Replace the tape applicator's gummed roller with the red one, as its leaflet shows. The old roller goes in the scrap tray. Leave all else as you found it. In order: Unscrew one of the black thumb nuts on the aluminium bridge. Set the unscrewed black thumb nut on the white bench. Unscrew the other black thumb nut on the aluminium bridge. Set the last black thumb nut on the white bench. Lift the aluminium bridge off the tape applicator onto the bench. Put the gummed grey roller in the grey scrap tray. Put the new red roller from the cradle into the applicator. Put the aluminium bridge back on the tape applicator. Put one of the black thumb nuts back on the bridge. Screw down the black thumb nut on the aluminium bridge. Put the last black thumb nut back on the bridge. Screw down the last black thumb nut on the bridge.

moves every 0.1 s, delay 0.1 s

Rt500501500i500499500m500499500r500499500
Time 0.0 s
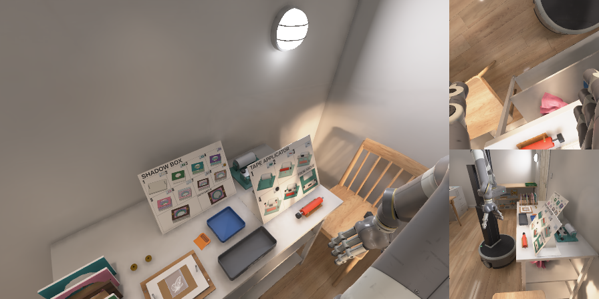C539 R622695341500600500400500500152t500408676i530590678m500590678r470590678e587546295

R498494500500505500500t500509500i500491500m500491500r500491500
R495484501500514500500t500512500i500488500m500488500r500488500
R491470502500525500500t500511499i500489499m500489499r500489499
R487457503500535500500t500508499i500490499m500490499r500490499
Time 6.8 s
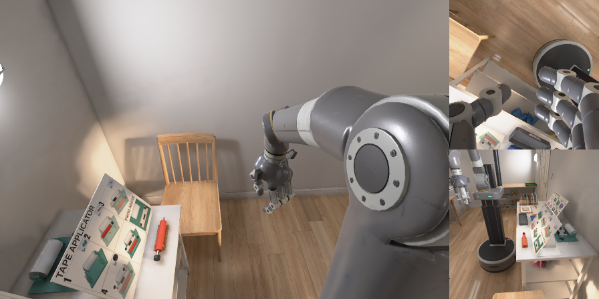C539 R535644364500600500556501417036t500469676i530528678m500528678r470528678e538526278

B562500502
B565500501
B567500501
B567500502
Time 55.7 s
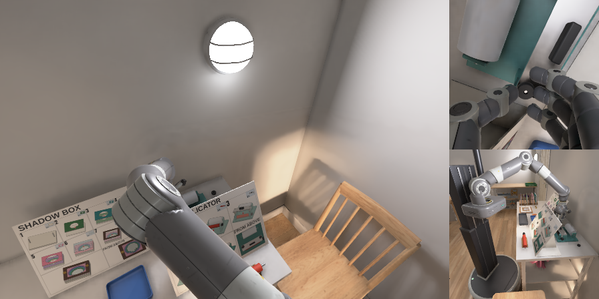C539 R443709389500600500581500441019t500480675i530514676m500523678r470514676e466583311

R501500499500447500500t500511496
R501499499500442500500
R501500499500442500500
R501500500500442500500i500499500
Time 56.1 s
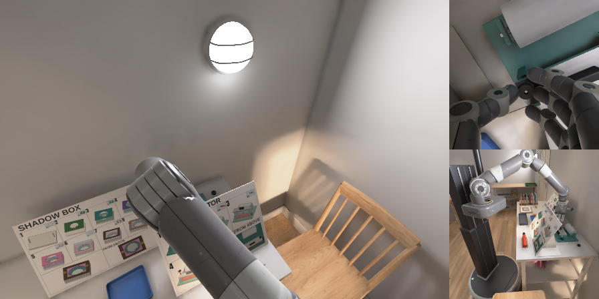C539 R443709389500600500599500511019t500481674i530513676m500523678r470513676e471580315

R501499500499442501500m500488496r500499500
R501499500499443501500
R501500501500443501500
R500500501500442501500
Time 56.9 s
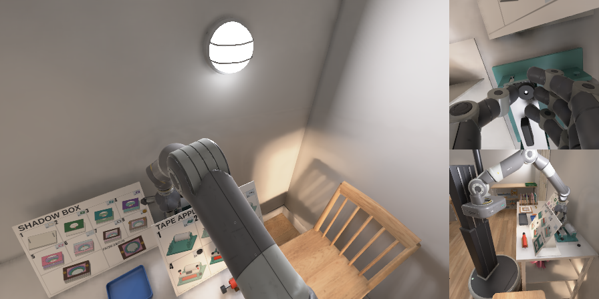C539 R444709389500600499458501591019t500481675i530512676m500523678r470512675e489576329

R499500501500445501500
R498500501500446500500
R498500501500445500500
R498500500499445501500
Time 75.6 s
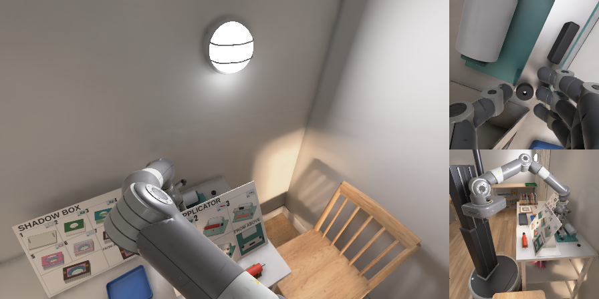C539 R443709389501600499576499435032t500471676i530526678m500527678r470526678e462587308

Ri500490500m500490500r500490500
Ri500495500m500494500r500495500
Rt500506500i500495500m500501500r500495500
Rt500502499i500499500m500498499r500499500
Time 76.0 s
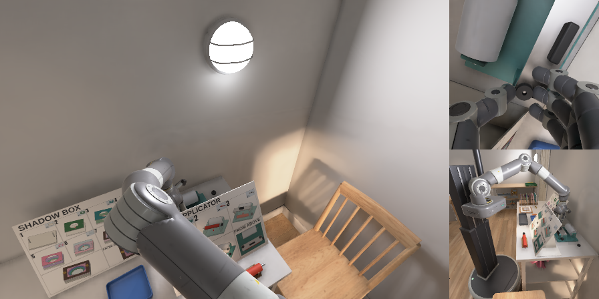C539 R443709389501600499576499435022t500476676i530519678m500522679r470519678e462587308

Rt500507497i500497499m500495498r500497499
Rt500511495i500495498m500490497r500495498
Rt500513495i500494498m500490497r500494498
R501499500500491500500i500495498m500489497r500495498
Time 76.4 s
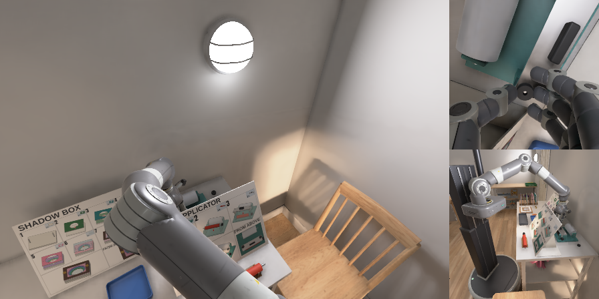C539 R443709389501600499576499435020t500479675i530516677m500522678r470515677e462587308

R501499500500468501500
R501499499500449501500t500512496r500498499
R501499499500443501500i500499500m500488497
R501499500500443500500
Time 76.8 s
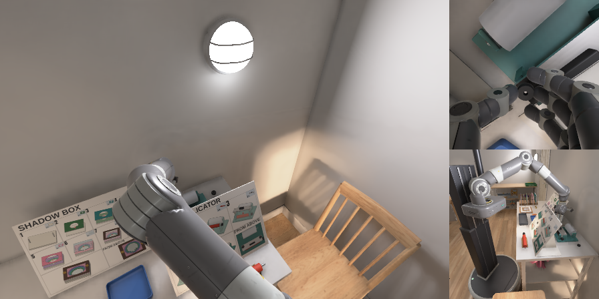C539 R443709389500600500599500485019t500480675i530512675m500523678r470512675e465584311

R501499500500442500500i500499500r500499500
R502499500500442501500
R502499500500443501500i500499500m500486496r500499500
R501499501500443501500
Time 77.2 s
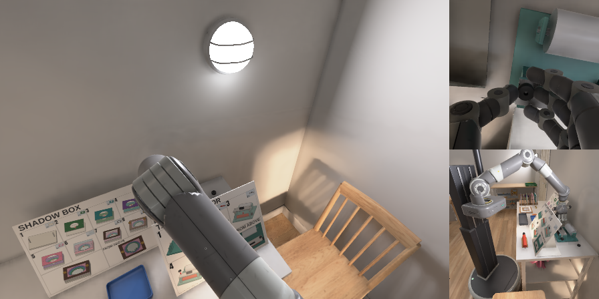C539 R443709389500600500574500567019t500480675i530511675m500523679r470511675e473579317

R501499501499442501500
R500499501499442501500
R500499501500442501500
R500499501500442500500
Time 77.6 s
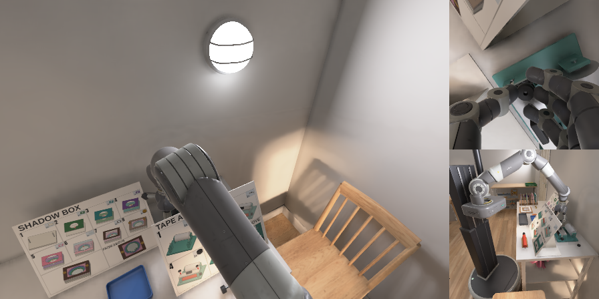C539 R443709389500600500494500600019t500480675i530511675m500522679r470510675e481576323

R500500501499443500500
R499500501499443501500
R499499501499444501500
R499499501500445500500
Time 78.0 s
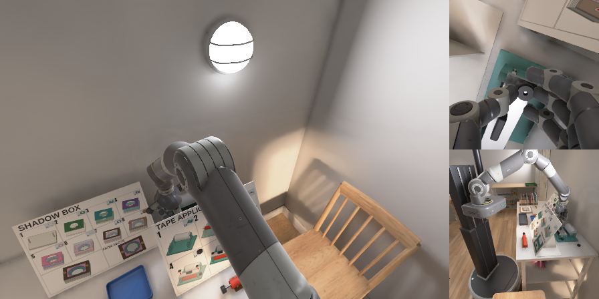C539 R444709389500600499419500558019t500480675i530511675m500522679r470510675e489576329

R499500500500445500500
R499500500499446500500
R498500500499446500500
R499500499500445500500e511503508
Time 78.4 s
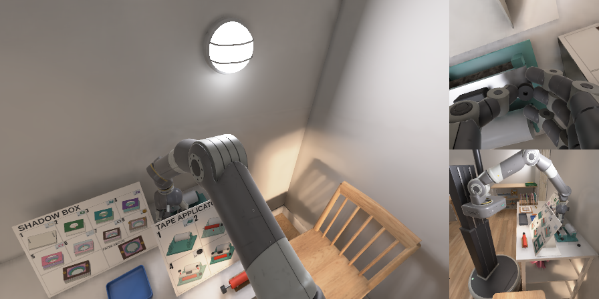C540 R444709390500600499405500468019t500480676i530511675m500522679r470510675e497577335

R499499499500446501500
R499500499499447500500
R499500499499448500500
R499500499500448500500
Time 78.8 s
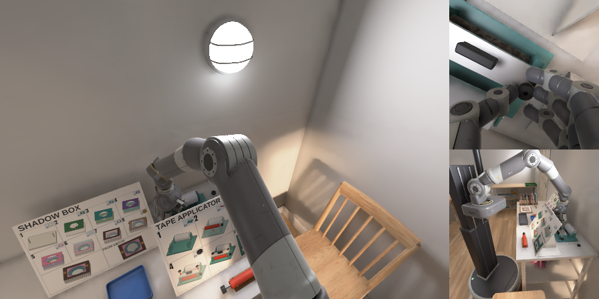C540 R443709390500600499451500413019t500480676i530511675m500522679r470510675e501579338

R499500499500462500500
R500500499500484500500
hold
R500499499500500500500
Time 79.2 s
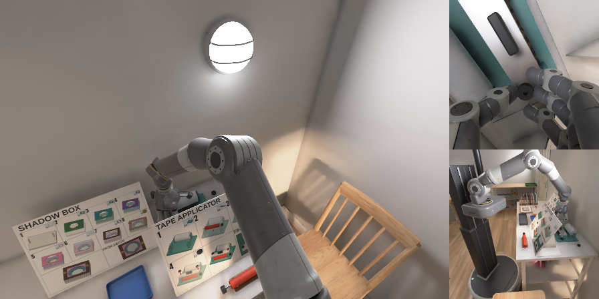C540 R443709390501600500494500400019t500480676i530511675m500522679r470510675e505581340

hold
R500500499i500499500r500499500
R500499499t500506498m500494498
R500498499t500499500i500501500m500501500r500501500
R500497499500514500500t500498500i500502500m500502500r500502500
R501497499500536500500t500497500i500504500m500503500r500504500
R501497499500549500500t500497499i500505500m500504499r500505500
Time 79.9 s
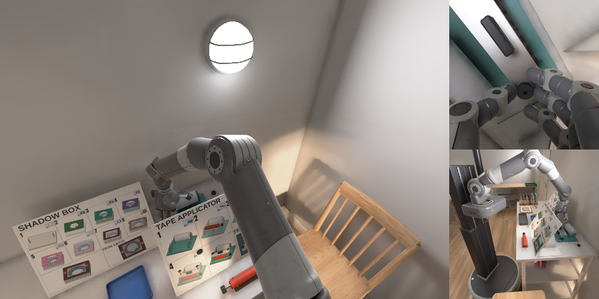C539 R443708390500600499468499405024t500477676i530512675m500524679r470511675e504579339

R501498499500552499500t500494499i500511501m500505499r500511501
R501499500500553499500t500494500i500511502m500502500r500511502
R500499500500554500500t500496500i500510502r500510502
R500499500500555500500m500499500r500506502
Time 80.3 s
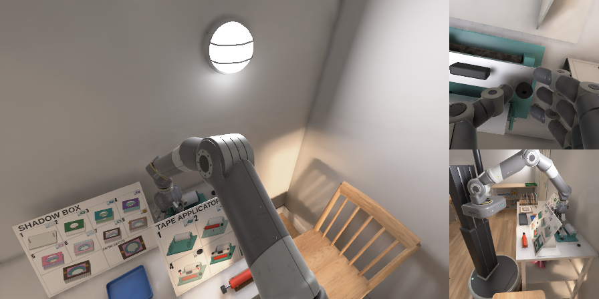C539 R443707389500600499414500449033t500472675i530522677m500528678r470521676e500578336

R501500500500555499500
R500500499500554499500i500502501r500502501e482497487
R500500499500554499500
R500499499501555500500
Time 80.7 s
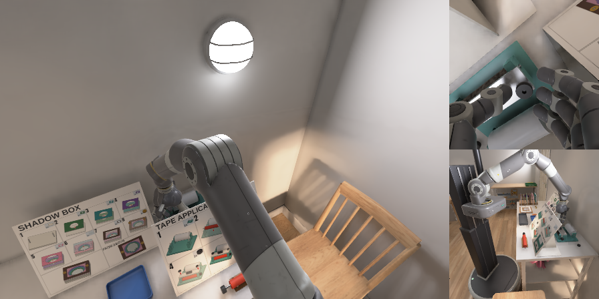C539 R443707389500600499409501541033t500471676i530526678m500527678r470526678e491575330

R500499500501556500500
R500500500500557500500
R500500500500557500500
R500500500500557499500
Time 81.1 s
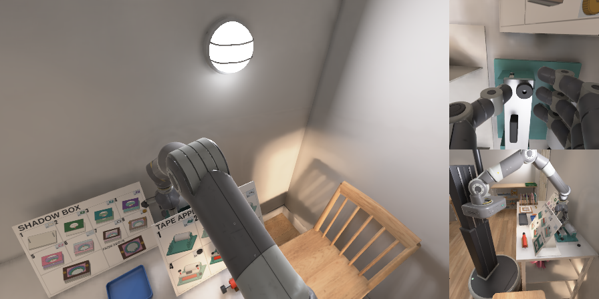C539 R443707389499600499474500596033t500471676i530527678m500527678r470526678e485575325

R500500499500557499500
R499500500500557500500
R500500500500558500500
R500500500500558499500
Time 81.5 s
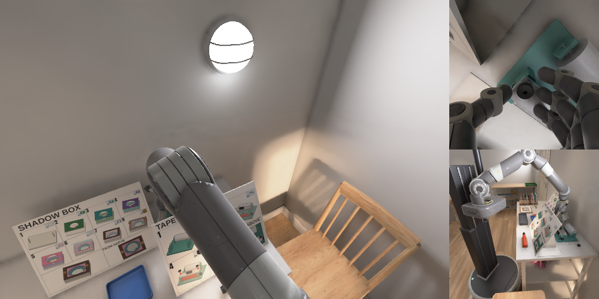C539 R443707389499600499549501587033t500471676i530527678m500527678r470526678e479576321

R500501500501557499500
R500502500501557499500
R501502500500557500500
R500502501500557500500
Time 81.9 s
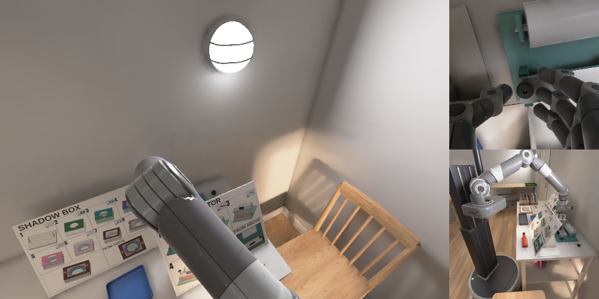C539 R443708389500600500599500516033t500471676i530527678m500527678r470526678e471579315

R500502501500558499500
R500503500501555499500
R500502500501535500500
R501500500500512500500
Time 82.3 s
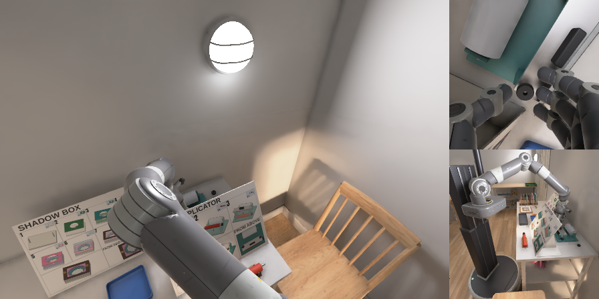C539 R443709389500600500579500438033t500471676i530527678m500527678r470526678e463585309

hold
hold
Rt500503500i500496500m500496500r500496500
R500500500t500510500i500494500m500489500r500495500
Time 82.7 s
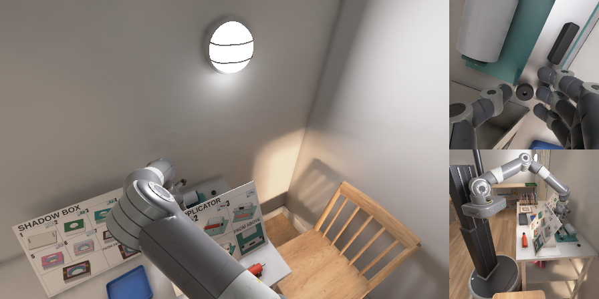C539 R443709389500600500576500435032t500471676i530526678m500527678r470526678e463586309

Rm500494500r500495500
Rt500504501i500494500m500499500r500495500
Rt500499500i500495500r500495500
Rt500504498i500498499m500494498r500498499
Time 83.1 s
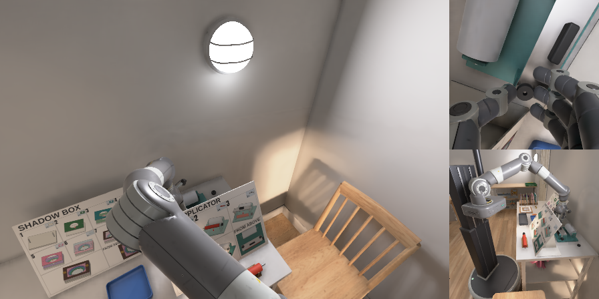C539 R443708390500600500576500435023t500477676i530520678m500523679r470520678e463586309

Rt500510496i500497498m500491497r500497498
Rt500514495i500495498m500489497r500495498
R500500500500497500500i500496498
R501500500500478500500t500513495i500496499m500489497
R501500499500455500500m500487496r500498499
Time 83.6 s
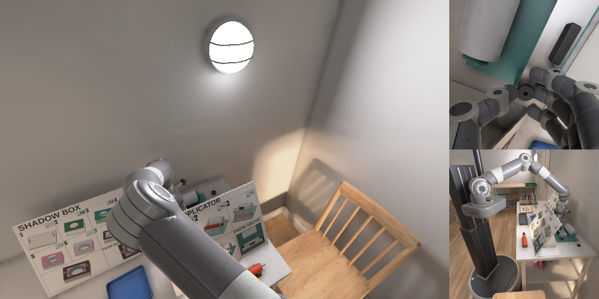C539 R443709390500600500580500440020t500480675i530514676m500523678r470514676e464585310

R501500499500444501500m500487497
R502499499500442501500
R502499499500442500500
R502500500500442500500e515492512
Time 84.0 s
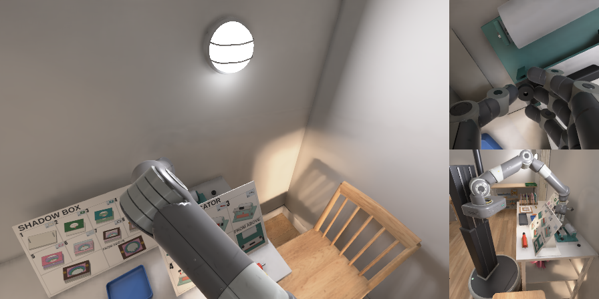C539 R443709389500600500600500508019t500480675i530513676m500523679r470513675e469581314

R502500500500441501500
R502500500500441501500
R501499501499442501500
R501499501499442500500
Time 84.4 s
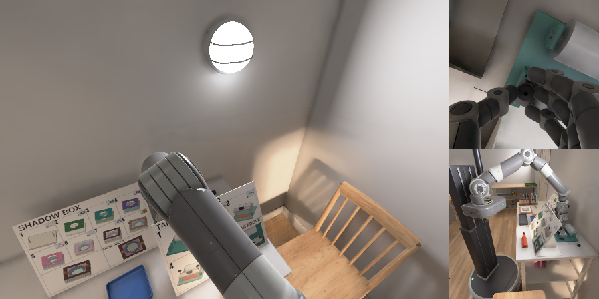C539 R443709389500600500556500583019t500480675i530512676m500523679r470513675e476577320

R501500501500442501500
R501500501500442501500
R500499502499442500500
R500499502499442500500
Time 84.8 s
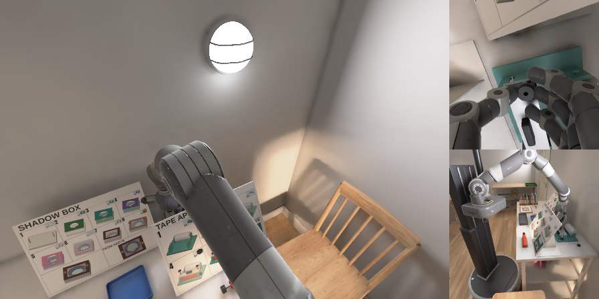C539 R444709389500600500470500595019t500480675i530512676m500523679r470513675e484575326

R500500501500444501500
R499500501500445501500
R499499501499445500500
R499500501499445500500
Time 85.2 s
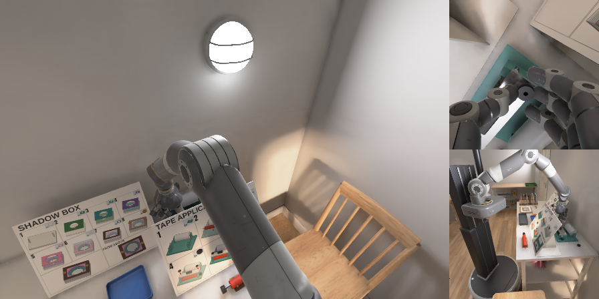C539 R444709389500600500404500528019t500480675i530512676m500523679r470513675e494576333

R499500501500445500500
R499499500500445500500
R499500499499446500500t500511496i500499500m500486495
R499501500499447500500
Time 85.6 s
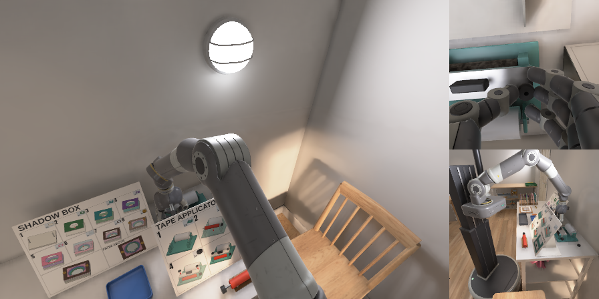C539 R444708390501600500416500446019t500481675i530512676m500523680r470513675e500578337

R499500499500447501500
R499500499500448501500
R499499499500455500500
R499495499500475500500
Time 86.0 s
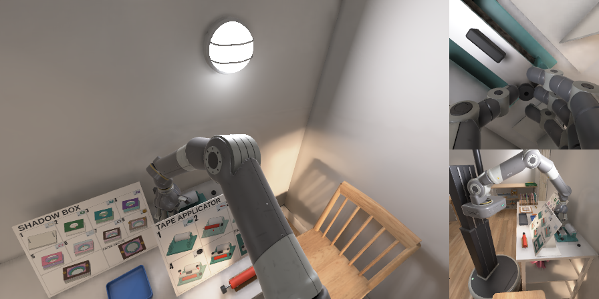C539 R443708390500600500471500404019t500481675i530512676m500523679r470513675e504580340

R500489499500492500500
R501484499m500484495r500499500
R501484500
R500488500
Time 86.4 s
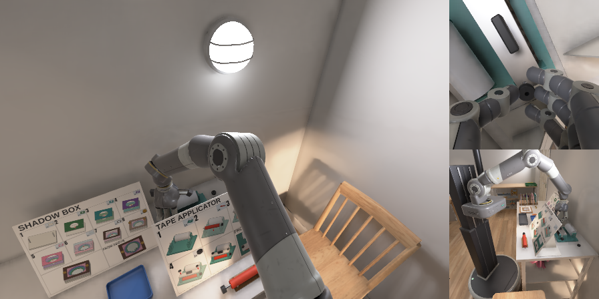C539 R443703390500600500494500400019t500481675i530512676m500524679r470512675e507577339

R500492500
R500497500
hold
hold
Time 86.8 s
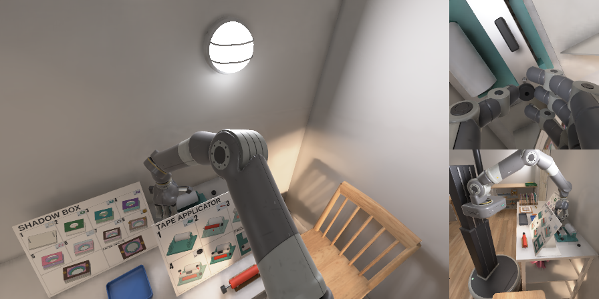C539 R443700390500600500494500400019t500481675i530512676m500524680r470512675e507576339

hold
R507500507500511500500
R516500516500523500500
R525500526500535500500
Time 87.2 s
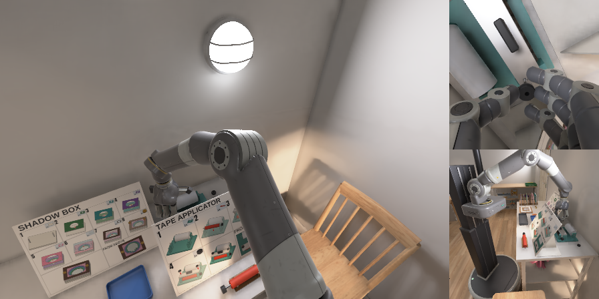C539 R445700391501600500487500401019t500481675i530512676m500524680r470512675e507576339

R532500532500546500500
R536499534500550500500t500510497m500483494
R539499531500551500500
R542500526500551500500
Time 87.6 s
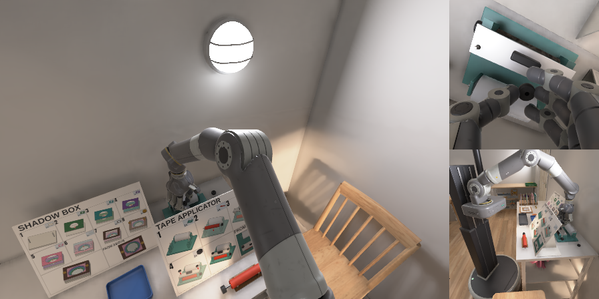C539 R460700405500600499423500436019t500481675i530512676m500524680r470512675e512577341

R544500522501551500500
R546500518501551499500
R546502515500551499500e506496499
R541510513500551500500
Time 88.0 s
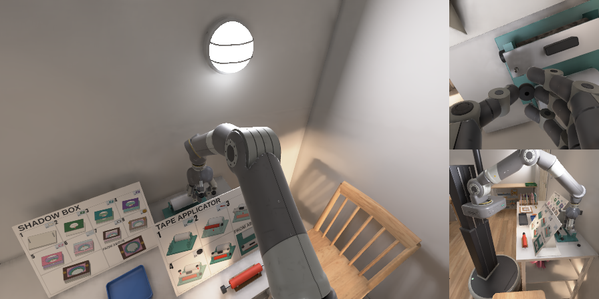C539 R480701414500600500401500510019t500481675i530512676m500524680r470512675e515576341

R534520512500550500500i500499500m500482494r500499500
R525532510500548500500
R517540508501544500500
R510538504501531499500
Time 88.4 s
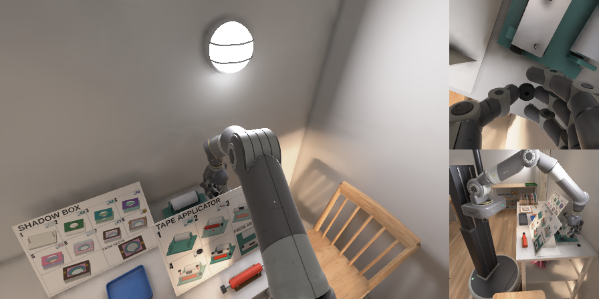C539 R492709419500600499429500570019t500481675i530511676m500524680r470511675e516580344

R505531502501518500500
R502524501501508500500
R500517500
R499510500500500500500
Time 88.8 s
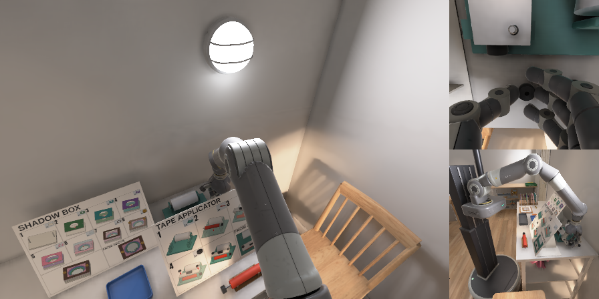C539 R496724420500600500456500590019t500481675i530511676m500524680r470511675e513590347

R500506499
hold
Rt500509497m500484495
R500502500
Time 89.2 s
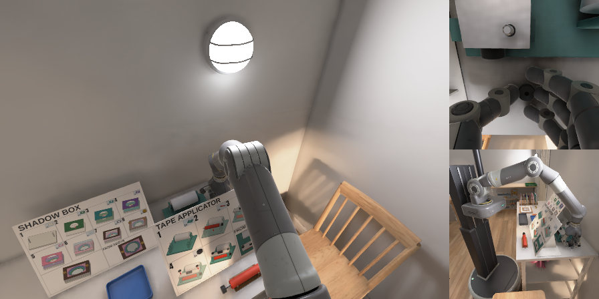C539 R495726420500600500456500590019t500481675i530511676m500524679r470511675e513592348

R500502500500500500500
hold
hold
R501501499t500507497m500488496
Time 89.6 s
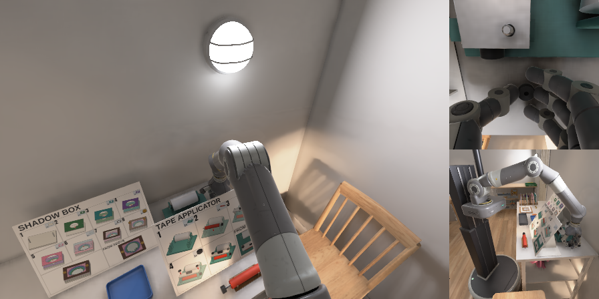C539 R495726420500600500456500590019t500481676i530511676m500523679r470511675e513592348

Rt500502499m500496499
R500500500t500499500i500501500m500501500r500501500
R500498500t500498500i500502500m500502500r500502500
R500491500t500497500i500504500m500503500r500504500
R500480499t500496500i500505500m500504500r500505500
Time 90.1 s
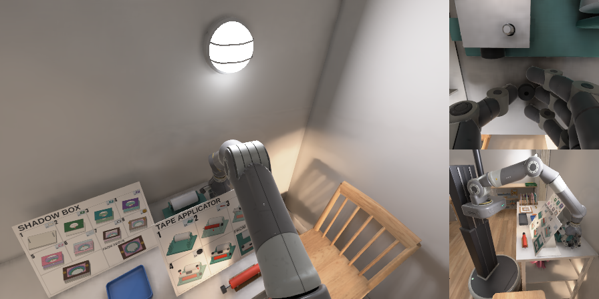C540 R496726420500600500456500590024t500479676i530512676m500526679r470512675e513592348

R497467496t500494500i500510501m500504499r500510501
R492458494i500510502m500501499r500510502
R485455489499499500500i500509502m500498499r500508502
R478459483499498500500r500505502
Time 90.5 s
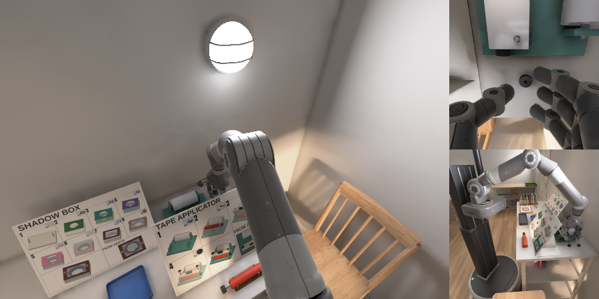C539 R493710418499600500456499590032t500473676i530521677m500528678r470522677e513582344

R469472476
R462487471499499499500
R460496470499498499500m500499500
R463499471
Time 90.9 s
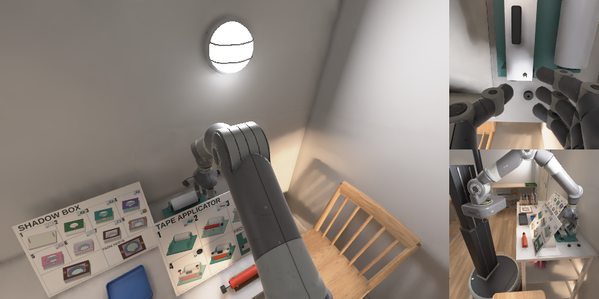C539 R476700406500600500454500589031t500472676i530525678m500526678r470525678e505570334

R470499476500499500500
R477500481
R483500487
R487500490
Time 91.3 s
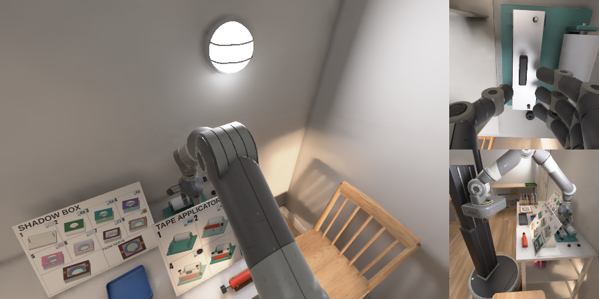C539 R466700398500600500453500588030t500472676i530525678m500526678r470525678e500568330

R492500494
R496500497
R499500499
hold
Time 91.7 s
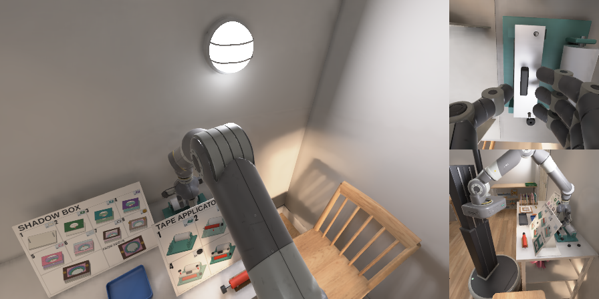C539 R463700395500600500453500588030t500472676i530525678m500526678r470525678e498567329

hold
R500508500
R500516499500499500500
R500518500
R500516500
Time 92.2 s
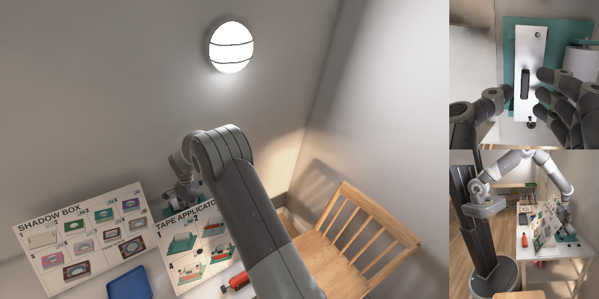C539 R463704395500600500452500588030t500472676i530525678m500526678r470525678e497570330

R500511500
R500506499
R500503499
hold
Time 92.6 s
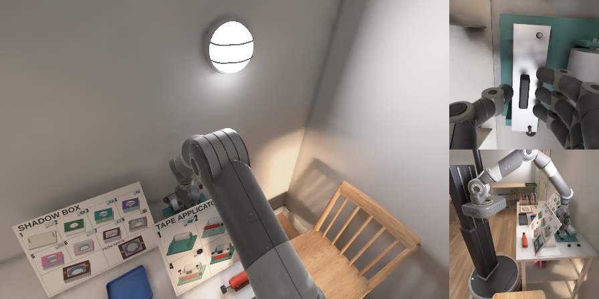C539 R463709395500600500452500588030t500472676i530525678m500526678r470525678e497572331

hold
hold
Rt500505500i500496500m500495500r500495500
hold
Ri500496500m500495500r500495500
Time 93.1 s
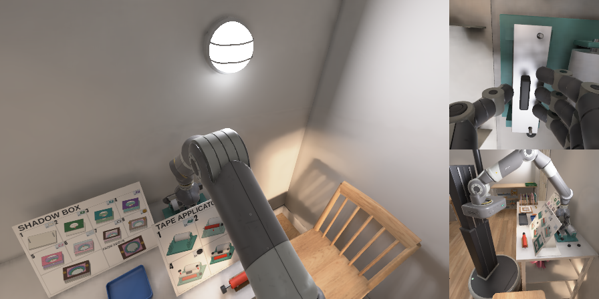C539 R463709395500600500452500588027t500474676i530523678m500524678r470523678e497572332

Rt500505500i500496500m500495500r500495500
Rt500505500i500496500m500495500r500495500
Rt500505500i500496500m500495500r500495500
Rt500505500i500496500m500494500r500495500
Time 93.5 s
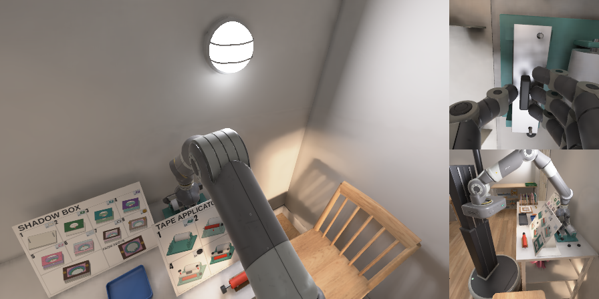C539 R463709395500600500452500588014t500480676i530518678m500518678r470517678e497572332

Rt500505500i500496500m500494500r500495500
Rt500499500i500496500m500499499r500500499
R501500500i500496500m500500499r500500499
Rt500499499i500496500
